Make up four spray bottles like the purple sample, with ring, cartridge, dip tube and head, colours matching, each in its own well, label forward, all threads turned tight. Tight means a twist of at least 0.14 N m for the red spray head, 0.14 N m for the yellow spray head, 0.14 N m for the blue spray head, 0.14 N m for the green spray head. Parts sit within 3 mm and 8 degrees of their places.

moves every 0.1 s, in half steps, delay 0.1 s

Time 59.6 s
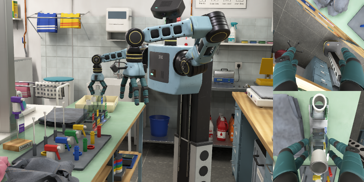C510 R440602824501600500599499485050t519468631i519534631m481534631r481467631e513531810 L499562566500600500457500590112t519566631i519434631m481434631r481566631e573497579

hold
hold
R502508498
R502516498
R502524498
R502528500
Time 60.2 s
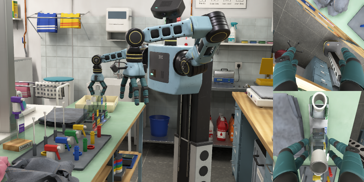C510 R439603824501600500599499485050t519468631i519534631m481534631r481467631e512531810 L499562566500600500457500590112t519566631i519434631m481434631r481566631e573497579

R502538500
R504548501
R504554501
R504554499
R502542498
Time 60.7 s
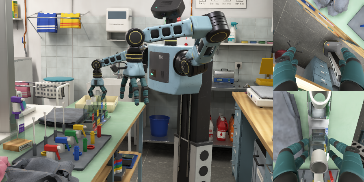C510 R439612824501600500599499485050t519468631i519534631m481534631r481467631e510532810 L499562566500600500457500590112t519566631i519434631m481434631r481566631e573497579

R502526498
hold
hold
hold
Rt500513498i500479496m500479495r500519496
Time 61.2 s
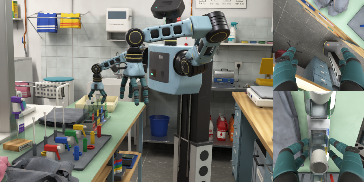C510 R439617824501600500599499485050t519468631i519534631m481534631r481467631e508533810 L499562566500600500457500590112t519566631i519434631m481434631r481566631e573497579

R502496500t500504499i500493499m500493499r500507499
R502480500t500499500i500501500m500501500r500499500e508506501
R502462498t500497500i500503500m500503500r500497500
R501434492t500495500i500505500m500505500r500495500
R500414478t500492500i500507500m500507500r500493500
R492416442t500494500i500505500m500505500
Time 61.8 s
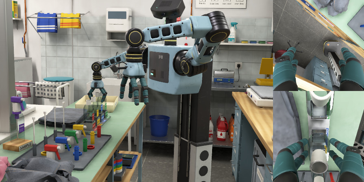C510 R439613823501600500599499485056t519465631i519537631m481537631r481464631e510533810 L498562566500600500457500590112t519566631i519434631m481434631r481566631e573497579

R485432404t500497500i500502500m500502500r500497500
R480458374e486500499
R475478357i500499500
R473492349
R473498347
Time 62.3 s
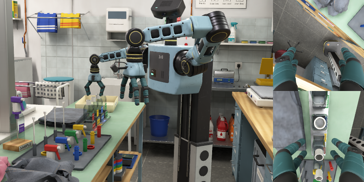C510 R436601806501600501599500485066t519459631i519541631m481541631r481459631e511531810 L499562566500600500457500590112t519566631i519434631m481434631r481566631e573497579

R476500345
R476500345
R476502345
R476506345498502502500
R475518349
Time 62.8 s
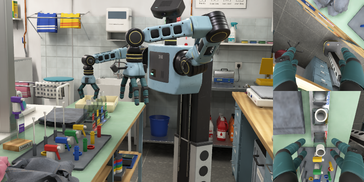C510 R430601775501600501599499485065t519459631i519541631m481541631r481459631e497532808 L499562566500600500457500590112t519566631i519434631m481434631r481566631e574497579

R474532353
R476544355
R478550356
R478552356
R478554356
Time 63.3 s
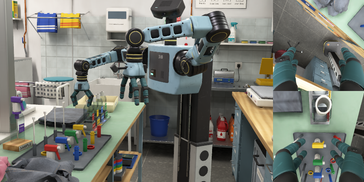C510 R424607746501600501599499484065t519459631i519541631m481541631r481459631e477537799 L499562566500600500457500590112t519566631i519434631m481434631r481566631e574497579

R475554357e406538405
R475554357e411532396
R475552357e421536388
R475552357e430534381
R475554357
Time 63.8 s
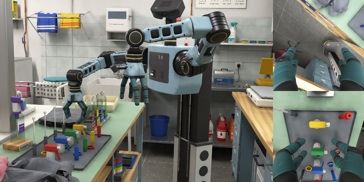C510 R419618717501600501599499484065t519459631i519541631m481541631r481459631e458545780 L499562566500600500457500590112t519566631i519434631m481434631r481566631e574497579

R477558362
R479570380
R483582403
R490586441
R495580471
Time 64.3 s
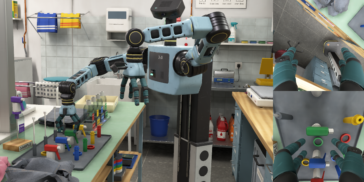C510 R414631691501600501599499484065t519459631i519541631m481541631r481459631e449553756 L499562566500600500457500590112t519566631i519434631m481434631r481566631e574497579

R499558494
R500536502
hold
hold
hold
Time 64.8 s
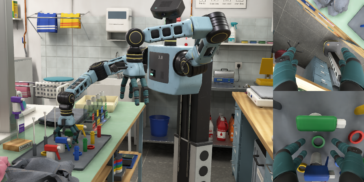C510 R414642687501600500599499484065t519459631i519541631m481541631r481459631e449558749 L499562566500600500457500590112t519566631i519434631m481434631r481566631e574497579

hold
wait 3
R499500504
R499500506
hold
hold
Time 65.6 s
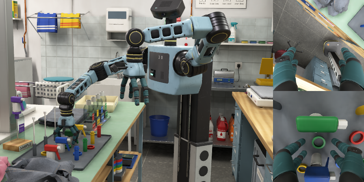C510 R413642688500600500599500484065t519459631i519541631m481541631r481459631e450559749 L499562566500600500457500590112t519566631i519434631m481434631r481566631e574497579

hold
hold
R502512500t500513500i500488500m500488500r500512500
R504526501
R504536501t500512500i500488500m500488500r500512500
R504534503t500512500i500488500m500488500r500512500
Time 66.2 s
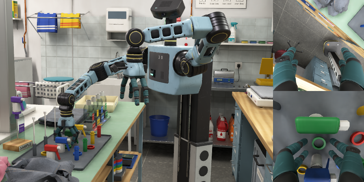C510 R413644688500600500599500484049t519468631i519534631m481534631r481466631e450559749 L499562566500600500457500590112t519566631i519434631m481434631r481566631e574497579

R504524503t500512500i500488500m500488500r500512500
R502514502500502502500t500510500i500488500m500488500r500512500
R502504502t500503500i500495499m500494499r500506499
Rt500502499i500494498m500493498r500507498
R502502502500500500500
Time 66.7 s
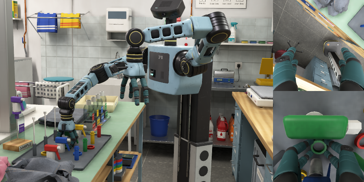C510 R414648688500600500599500483025t519481631i519521632m481522632r481478632e450561748 L499562566500600500457500590112t519566631i519434631m481434631r481566631e574497579

Rm500494498r500506498
R500500502i500496499
R500486502
R502464502
R502430502
R503402507
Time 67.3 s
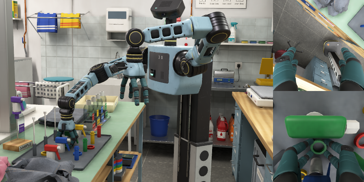C510 R414647688500600500599500483024t519480631i519521631m481521631r481479631e450561748 L499562566500600500457500590112t519566631i519434631m481434631r481566631e574497579

R505390527
R511392553502500498500
R517406586505500497500
R522422612505500495500
R525432629505500495500
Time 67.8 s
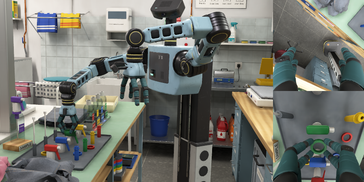C510 R415627694499600500599501483025t519480631i519521631m481521631r481479631e450552760 L499562566500600500457500590112t519566631i519434631m481434631r481566631e574497579

R526436637505500495500
R527438639507500495500
R527438639507500495500
R527438639507500495500
R527440639507500493500
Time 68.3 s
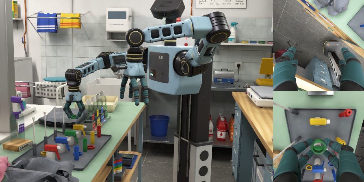C510 R419614720501600504599499483025t519480631i519521631m481521631r481479631e459544782 L499562566500600500457500590112t519566631i519434631m481434631r481566631e574497579

R527440639507500493500
R528440637507500495500
R527442639507500495500
R529448642507500495500
R529462644507500495500
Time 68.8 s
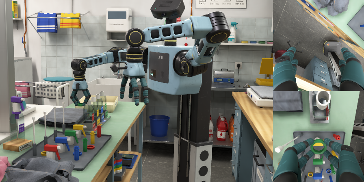C510 R424603747504600507599497483025t519480631i519521631m481521631r481479631e475538798 L499562566500600500457500590112t519566631i519434631m481434631r481566631e574497579

R530476646507500495500
R530486648507500495500e581486535
R529492650507500495500e578490529
R529496650507500495500e571490521
R531498650507500495500e568494519
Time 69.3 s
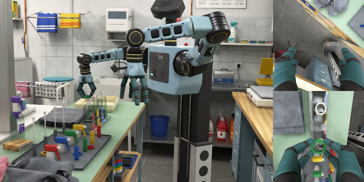C510 R429597776507599511598495483025t519480631i519521631m481521631r481479631e492534806 L499562566500600500457500590112t519566631i519434631m481434631r481566631e574497579

R531498650507500495500
R529496650507500497500
R529498650509500498500
R529496650509500498500
R529496650509500496500
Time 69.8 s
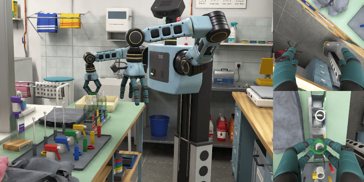C510 R435597806509598515598493483025t519480631i519521631m481521631r481479631e505532809 L499562566500600500457500590112t519566631i519434631m481434631r481566631e574496579

R530496648e518498501
R530496648509500498500e506500501
R529498642509500498500e500502500
R527498621e492502501
R521498595506500499500
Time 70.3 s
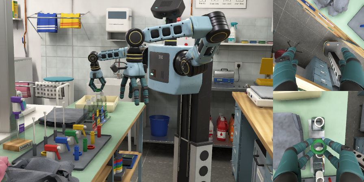C510 R440597835512598518598491482025t519480631i519521631m481521631r481479631e508531810 L499562566500600500457500590112t519566631i519434631m481434631r481566631e573497579

R515498562
R508496534
R505496515
hold
hold
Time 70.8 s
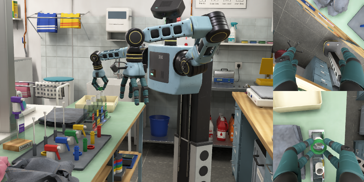C510 R443597848513597521598491482025t519480631i519521631m481521631r481479631e507532809 L499562566500600500457500590112t519566631i519434631m481434631r481566631e573497579

hold
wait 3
R503498496
hold
hold
R504498499
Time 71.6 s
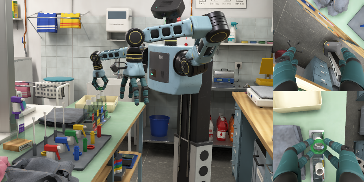C510 R443597848512597521598491482025t519480631i519521631m481521631r481479631e507532809 L499562566500600500457500590112t519566631i519434631m481434631r481566631e573497579

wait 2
R504510499
R504522499502500500500
R504526499
R504520501502502500500
R507510507501512504500
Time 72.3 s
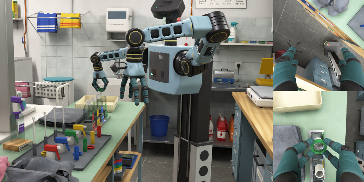C510 R443599848513597522598491482025t519480631i519521631m481521631r481479631e507532809 L499562566500600500457500590112t519566631i519434631m481434631r481566631e573497579

R510504514499526508500
R512502514489534514500
R512504512478538520500
R509506508471540523500
R507508505470540521500e508524501
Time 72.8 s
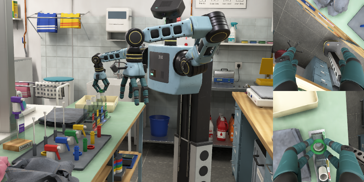C510 R444601849510598516594496467025t519480631i519521631m481521631r481479631e507532810 L499562566500600500457500590112t519566631i519434631m481434631r481566631e573497579

R504522503479530516500
R502534500
R502534498
R502524498
R502512498
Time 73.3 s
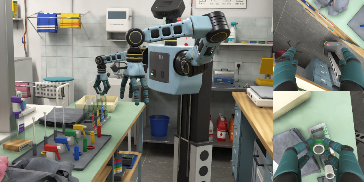C510 R444606850501600501587500451025t519480631i519521631m481521631r481479631e508536810 L499562566500600500457500590112t519566631i519434631m481434631r481566631e573497579

R502504498500500500500
hold
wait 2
Rt500501499i500498499m500497499r500503499
R504494501t500501500i500501500m500501500r500501500
R504480501t500498500i500502500m500502500r500498500
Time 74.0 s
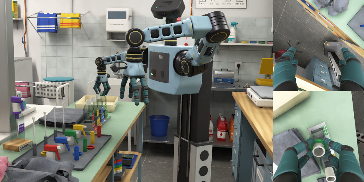C510 R444608850501600501587500450025t519480631i519521631m481521631r481479631e507536810 L499562566500600500457500590112t519566631i519434631m481434631r481566631e573497579

R503464494t500495500i500504500m500504500r500496500
R501442474t500488500i500510500m500510500r500489500
R500430445t500488500i500512500m500511500r500488500
R499438406t500492500i500508500m500508500r500492500
R498458378e547490500
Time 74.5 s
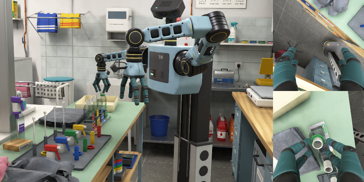C510 R444601847501600501587500450043t519470631i519529631m481530631r481470631e510534810 L499562567500600500457500590112t519566631i519434631m481434631r481566631e573497579

R498480357m500501500
R497494349
R498500345
R496504343498500498500e500500500
R496506343
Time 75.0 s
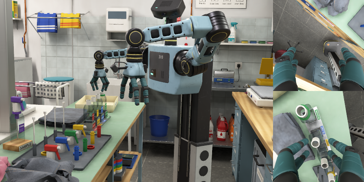C510 R443596820501600503587501450050t519467631i519533631m481533631r481467631e518532810 L499562566500600500457500590112t519566631i519434631m481434631r481566631e573497579

R496506343
R498506343498500500500
R498504343e455506500
R498504343e440510497
R496504343498500500500e426510495
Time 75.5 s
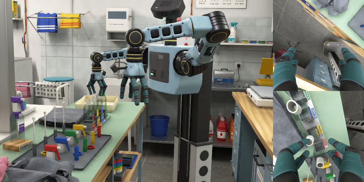C510 R442597790502600503587500450050t519467631i519533631m481533631r481467631e513531810 L499562566500600500457500590112t519566631i519434631m481434631r481566631e573497579

R496506343e412512490
R496510343e398514481
R498520345e389518474
R498530347
R497540351500500500500
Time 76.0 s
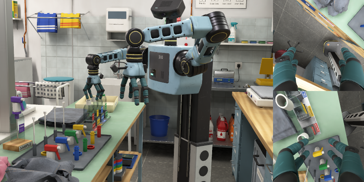C510 R440599759502600503587500450050t519467631i519533631m481533631r481467631e496534808 L499562566500600500457500590112t519566631i519434631m481434631r481566631e574497579

R497544351
R499548351
R499550351
R499550351
R499550351
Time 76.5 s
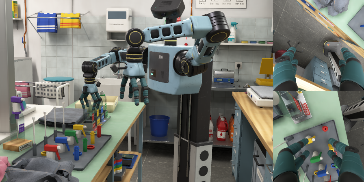C510 R439607730502600504587500450050t519467631i519533631m481533631r481467631e472539795 L499562566500600500457500590112t519566631i519434631m481434631r481566631e574497579

R499550351
R499550351e418534369
R497548351498500500500e431534365
R496548353
R496548353
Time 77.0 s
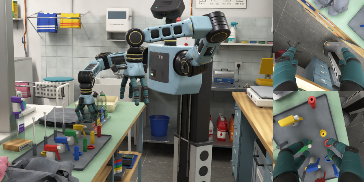C510 R438617701503600504587500450050t519467631i519533631m481533631r481467631e453546772 L499562566500600500457500590112t519566631i519434631m481434631r481566631e574497579

R497548359500498502500
R500540378
R501532405
R501520437498500502500
R502512466
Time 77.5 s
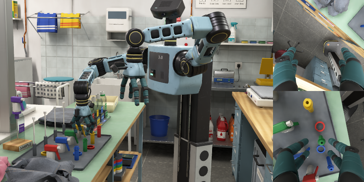C510 R437626675503600505587500451050t519467631i519533631m481533631r481467631e448553746 L499562566500600500457500590112t519566631i519434631m481434631r481566631e574497579

hold
R501502496
hold
hold
hold
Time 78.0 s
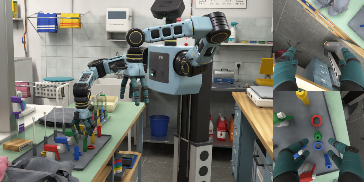C510 R437628670503600504587500451050t519467631i519533631m481533631r481467631e448554741 L499562566500600500457500590112t519566631i519434631m481434631r481566631e574497579

hold
hold
R499498504
R499500506
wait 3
R501514504t500506500i500494500m500494500r500506500
R501528504t500512500i500488500m500488500r500512500
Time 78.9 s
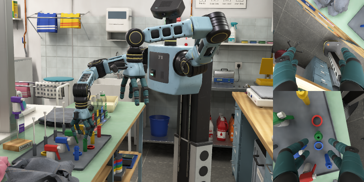C510 R436628671503600504587500451050t519467631i519533631m481533631r481467631e448554742 L499562566500600500457500590112t519566631i519434631m481434631r481566631e574497579

R501538504i500488500m500488500r500512500
R501536504t500512500i500488500m500488500r500513500
R501526504t500511501i500488500m500487500r500512500
Rt500502500i500496499m500495499r500505499
Rt500506498i500490497m500490497r500510497
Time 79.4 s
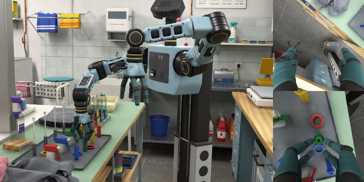C510 R436634671503600505587500451020t519483631i519519631m481519631r481482632e449557741 L499562566500600500457500590112t519566631i519434631m481434631r481566631e574497579

Rt500503499i500497499m500498499r500503499
R502500502t500506498i500493498m500494498r500507498
Rt500508498i500490497m500493498r500507498
R502496502
R502482502
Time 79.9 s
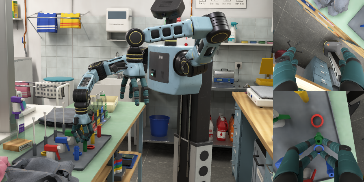C510 R436634671503600504587500451014t519485631i519516631m481510629r481491629e449557741 L499562566500600500457500590112t519566631i519434631m481434631r481566631e574497579

R502462502t500506498i500489496
R501428504
R502402511
R503396539502500498500
R503402574
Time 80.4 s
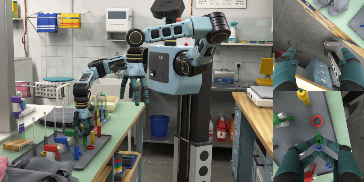C510 R436626671502600504587500450014t519486631i519516631m481507628r481493629e448554743 L499562566500600500457500590112t519566631i519434631m481434631r481566631e574497579

R502422610505500497500
R502440635505500495500e518460615
R502454647505500493500
R503460651505500493500
R504462653505500493500
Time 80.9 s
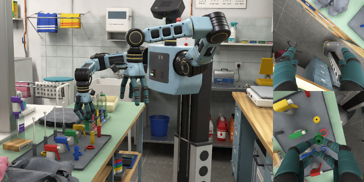C510 R436610691504600506587500451014t519486631i519516631m481507628r481493629e449545762 L499562566500600500457500590112t519566631i519434631m481434631r481566631e574497579

R506462654507500493500
R504460653507500493500
R504460653507500493500
R504460653507500493500
R506462654507500493500
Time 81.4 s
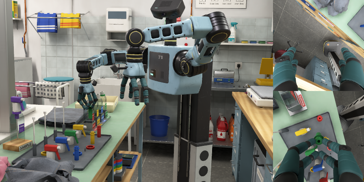C510 R437602721507599509587498450014t519486631i519516631m481507628r481493629e462540786 L499562566500600500457500590112t519566631i519434631m481434631r481566631e574497579

R504462653505500493500
R504462653505500493500
R504460653507500493500
R506460654
R506460654507500495500e585490538
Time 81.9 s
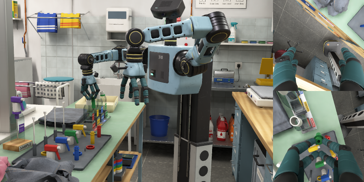C510 R437595750511599511587496450014t519486631i519516631m481507628r481493629e481536802 L499562566500600500457500590112t519566631i519434631m481434631r481566631e574497579

R506462654507500495500e580494529
R505462651507500495500e571498523
R504466653505500493500
R506474656505500493500
R506484658507500493500
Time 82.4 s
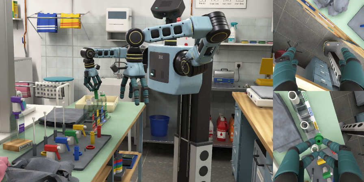C510 R438587780514598514587495450014t519486631i519516631m481507628r481493629e498534808 L499562566500600500457500590112t519566631i519434631m481434631r481566631e574497579

R506490658507500495500
R506494658507500495500e524500504
R506496658507500495500
R508496658507500495500
R508496656507500495500
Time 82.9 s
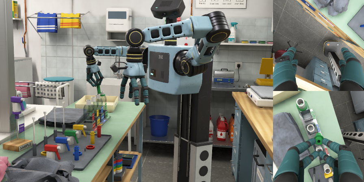C510 R438585811519597517586492450014t519486631i519516631m481507628r481493629e504533809 L499562566500600500457500590112t519566631i519434631m481434631r481566631e574497579

R507496652
R507496629507500497500
R506496603507498497500
R506498568
R505498540
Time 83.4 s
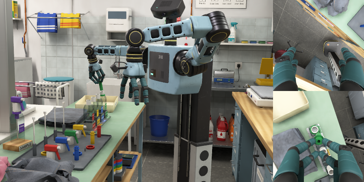C510 R439585838522596519586491450014t519486631i519516631m481507628r481493629e501532809 L499562567500600500457500590112t519566631i519434631m481434631r481566631e574497579

R505498519504500501500
hold
hold
R502498500502500500500
R502498500
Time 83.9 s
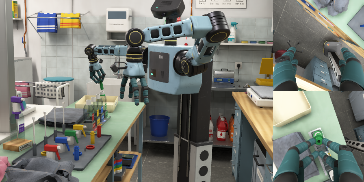C510 R439585844522595521586491450014t519486631i519516631m481507628r481493629e500532808 L499562566500600500457500590112t519566631i519434631m481434631r481566631e574497579

hold
hold
hold
R505498497
hold
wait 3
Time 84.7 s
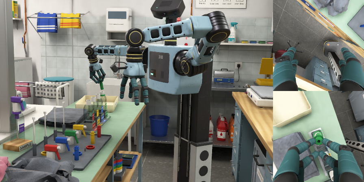C510 R439585843522595521586492450014t519486631i519516631m481507628r481493629e500532808 L499562566500600500457500590112t519566631i519434631m481434631r481566631e574497579

R502510498502500498500
R500522498503500494500
R500524498
R500518498
R499510496
R497504495
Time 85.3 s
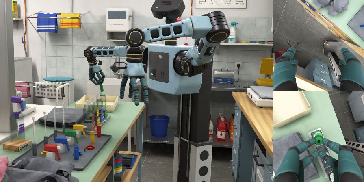C510 R439588843524594523586490450014t519486631i519516631m481507628r481493629e499532808 L499562566500600500457500590112t519566631i519434631m481434631r481566631e573497579

R499504496497500504500e502508500
R504504501495500507500
R513502506487500516500
R520500514481502525500
R523504516476506530500
